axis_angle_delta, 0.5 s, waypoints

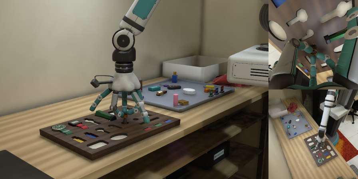R 483 269 830, 0 0 -100, -4 -100 0, 18, tips 0 -17 132, 110 -36 130, 11 14 133, -10 13 133, -111 -36 130. Base. Camera -108 1140 1179, 52 -82 -24, -85 -53 -1

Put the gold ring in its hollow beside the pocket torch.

position: -0.1 -0.2 -0.4; gripper: 0.3; thumb: 0.0 0.3 -0.2; index: 0.1 0.0 -0.1; middle: -0.2 -0.3 -0.2; ring: 0.2 -0.3 -0.2; little: 0.0 0.0 0.0
base: 0.0 0.0 0.0
